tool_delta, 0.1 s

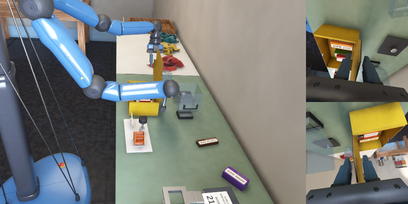R 103 661 1145, -10 56 82, -99 0 -11, 30. L 68 652 1446, 5 90 -42, 99 0 11, 30. Base. Camera 837, 5 54 84, 100 -9 0

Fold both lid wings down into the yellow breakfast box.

R500500500500500500476 L500500500500500500476 B500500500
